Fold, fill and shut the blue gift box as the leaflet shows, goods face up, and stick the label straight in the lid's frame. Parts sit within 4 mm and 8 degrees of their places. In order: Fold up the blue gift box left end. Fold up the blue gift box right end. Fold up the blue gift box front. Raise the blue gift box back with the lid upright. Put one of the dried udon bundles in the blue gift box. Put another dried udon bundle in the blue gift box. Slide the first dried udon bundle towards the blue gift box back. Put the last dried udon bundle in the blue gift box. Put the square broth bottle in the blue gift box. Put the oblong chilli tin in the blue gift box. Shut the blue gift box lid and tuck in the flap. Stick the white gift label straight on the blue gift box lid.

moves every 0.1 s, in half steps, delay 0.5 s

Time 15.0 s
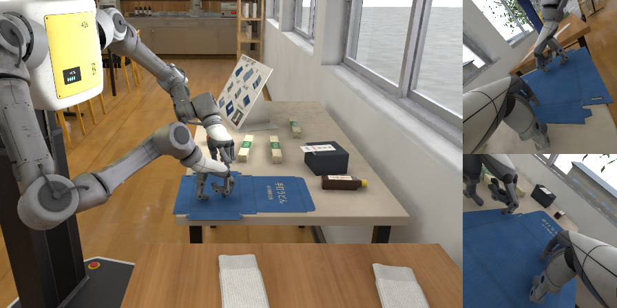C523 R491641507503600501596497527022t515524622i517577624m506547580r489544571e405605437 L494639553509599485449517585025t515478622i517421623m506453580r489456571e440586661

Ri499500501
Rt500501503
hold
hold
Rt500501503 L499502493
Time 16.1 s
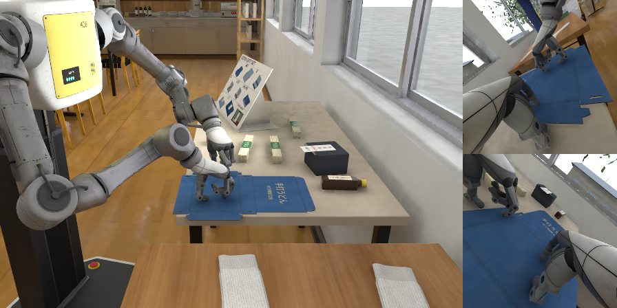C523 R491641507503600501596497527022t515524622i517577624m506547580r489544571e404605437 L493640552509599485449517585024t515477622i517421623m506453580r489456571e439588660

Rt500501503 L496498494t501495501
L496494494498500499500t501494500
L496488494t501493500
L498482495t502492499
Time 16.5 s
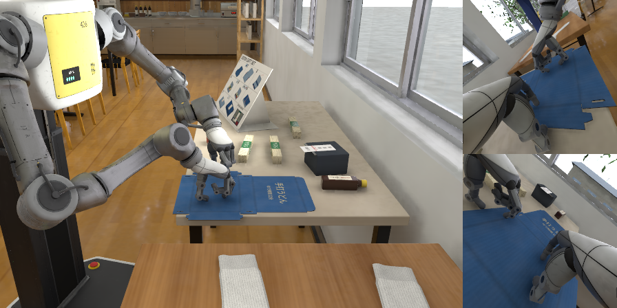C523 R491641507503600501596497527022t515524622i517578623m506547580r489544571e405605437 L494640551509599486450517585028t514481622i517421623m506453580r489456571e440589659

L497478492t502491499
L498474486t502490498
Rt500500503 L498472481
Ri500499500 L498472472t502489497
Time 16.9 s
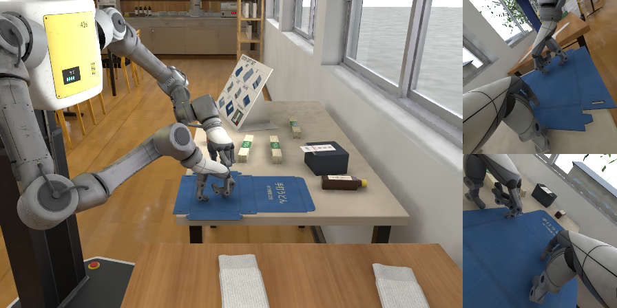C523 R491641507503600501596497527023t515524622i517578623m506547580r489544571e405605437 L494639550509599486450517585029t514482624i517421623m506453580r489456571e441589658

L497476465t502488497
L498486459t502488498
L501500458t502490499
L503512459
